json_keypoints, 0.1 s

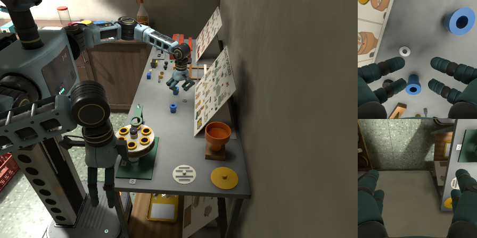R 404 -400 1147, 0 0 -100, 0 100 0, 112, tips 19 -66 131, 19 66 131, -19 66 131, -19 -66 131. L 531 319 929, -2 -1 -100, -89 -46 2, 31, tips 19 24 109, 19 -24 109, -19 -24 109, -19 24 109. Base. Camera 588 -749 1631, -5 77 -64, 100 6 0
{"right": {"points": [403.7, -399.9, 1267.4, 403.7, -465.7, 1147.4, 404.0, -334.0, 1147.4], "thumb": [18.6, -65.9, 131.1], "index": [18.6, 65.8, 131.2], "middle": [-18.6, 65.8, 131.2], "ring": [-18.6, -65.8, 131.2]}, "left": {"points": [533.5, 320.2, 1049.3, 508.6, 307.7, 929.7, 554.2, 331.3, 928.8], "thumb": [18.6, 24.1, 109.1], "index": [18.6, -23.5, 109.0], "middle": [-18.6, -23.6, 109.0], "ring": [-18.6, 23.8, 108.6]}, "base": [0.0, 0.0, 0.000]}

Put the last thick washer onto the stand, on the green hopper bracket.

{"right": {"points": [403.8, -400.1, 1267.5, 403.6, -465.9, 1147.4, 404.0, -334.2, 1147.5], "thumb": [18.6, -65.8, 131.2], "index": [18.6, 65.7, 131.2], "middle": [-18.6, 65.7, 131.2], "ring": [-18.6, -65.7, 131.2]}, "left": {"points": [544.9, 347.8, 1022.2, 522.6, 335.1, 902.2, 567.2, 360.4, 902.2], "thumb": [18.6, 24.1, 108.6], "index": [18.6, -24.1, 108.8], "middle": [-18.6, -24.2, 108.8], "ring": [-18.6, 24.1, 108.7]}}
